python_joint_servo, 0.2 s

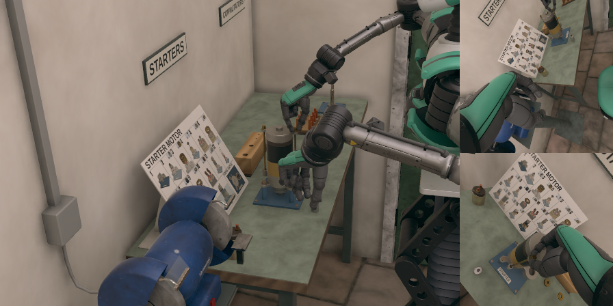R joints 107 73 -119 128 59 -47 46, 423 -195 242, -1 1 -100, 93 36 0, 0, tips 14 36 124, 17 56 126, 6 45 63, -10 43 56, -22 41 51. L joints 101 120 -89 130 116 -72 -42, 273 370 343, 0 -1 -100, -64 77 -1, 24, tips 15 -27 124, 23 -67 125, 6 -66 125, -10 -41 66, -21 -39 60. Torso joints 393. Base. Camera 74 1404 956, 29 -85 -44, -95 -30 -5
right.servo_j([1.864, 1.270, -2.071, 2.239, 1.038, -0.826, 0.811])
right.gripper.move(0.000)
right.move_thumb(0.014, 0.036, 0.124)
right.move_index(0.017, 0.056, 0.126)
right.move_middle(0.006, 0.045, 0.063)
right.move_ring(-0.010, 0.043, 0.056)
right.move_little(-0.022, 0.041, 0.051)
left.servo_j([1.763, 2.099, -1.560, 2.272, 2.032, -1.253, -0.726])
left.gripper.move(0.024)
left.move_thumb(0.015, -0.027, 0.124)
left.move_index(0.023, -0.067, 0.125)
left.move_middle(0.006, -0.066, 0.125)
left.move_ring(-0.010, -0.041, 0.066)
left.move_little(-0.021, -0.039, 0.060)
torso.move(0.393)
base.move(0.000, 0.000, 0.000)

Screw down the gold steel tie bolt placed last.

right.servo_j([1.818, 1.190, -2.026, 2.289, 0.847, -1.071, 1.288])
right.move_thumb(0.020, 0.051, 0.119)
right.move_index(0.018, 0.042, 0.120)
right.move_ring(-0.010, 0.042, 0.056)
right.move_little(-0.021, 0.041, 0.051)
left.servo_j([1.763, 2.099, -1.561, 2.270, 2.032, -1.254, -0.727])
left.gripper.move(0.025)
left.move_middle(0.006, -0.067, 0.125)
